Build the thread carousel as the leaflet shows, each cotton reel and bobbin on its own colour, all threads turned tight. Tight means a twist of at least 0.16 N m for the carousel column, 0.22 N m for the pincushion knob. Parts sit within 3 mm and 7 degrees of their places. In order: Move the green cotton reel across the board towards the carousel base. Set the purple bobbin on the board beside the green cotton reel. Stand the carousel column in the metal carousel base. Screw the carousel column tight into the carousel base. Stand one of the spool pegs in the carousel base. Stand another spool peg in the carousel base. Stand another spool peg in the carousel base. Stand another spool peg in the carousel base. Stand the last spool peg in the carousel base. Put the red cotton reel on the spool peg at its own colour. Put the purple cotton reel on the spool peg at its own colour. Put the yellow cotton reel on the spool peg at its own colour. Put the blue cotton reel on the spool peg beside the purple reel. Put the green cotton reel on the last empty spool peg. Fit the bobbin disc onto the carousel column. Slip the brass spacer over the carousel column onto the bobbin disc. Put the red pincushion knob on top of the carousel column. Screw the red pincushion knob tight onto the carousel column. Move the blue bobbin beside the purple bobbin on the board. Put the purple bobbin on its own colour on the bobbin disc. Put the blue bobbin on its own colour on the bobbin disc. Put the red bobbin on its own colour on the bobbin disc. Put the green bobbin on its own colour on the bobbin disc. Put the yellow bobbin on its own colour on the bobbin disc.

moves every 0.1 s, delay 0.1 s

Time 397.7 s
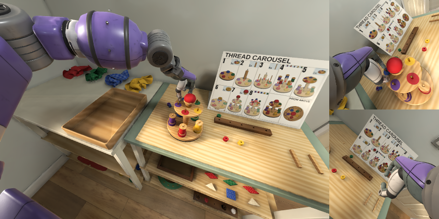C543 R616551299500600500518500598012t517528606i518566608m506543574r490540566e620536209 L521569343502600501418503443018t515476624i515430625m506457573r490460566e427512311 E520543

hold
L500496500
L500490500500499500500
L498482505500496500500e500489497
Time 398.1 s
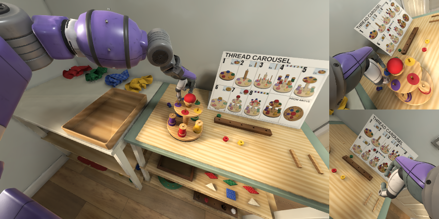C543 R616551299500600500518500598012t517528606i518566608m506543574r490540566e620536209 L521568343502600502418503443019t515477624i515429625m506457574r490460566e427512311 E520543

L494476512499494500500e500486496
L488479526499493500500
L481489541500493500500
L477507549500493501500
